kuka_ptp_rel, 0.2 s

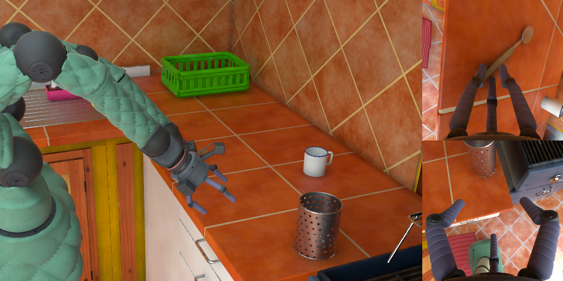R joints 6 -27 66 102 60 -21 81, 509 -260 1130, 69 -14 -71, 17 -92 35, 102. L joints 5 18 83 41 -95 41 25, 618 288 941, 45 46 -76, 53 55 65, 27. Torso joints 365. Camera -16 -1390 1857, 36 84 -41, 92 -38 3

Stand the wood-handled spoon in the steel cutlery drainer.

R: PTP_REL {A1 0.01, A2 0.08, A3 -0.03, A4 -0.06, A5 0.03, A6 0.01, A7 -0.03}
R: GRIP(102.0)
L: PTP_REL {A1 0.07, A2 -0.17, A3 0.23, A4 -0.06, A5 -0.21, A6 -0.24, A7 0.35}
L: GRIP(0.3)
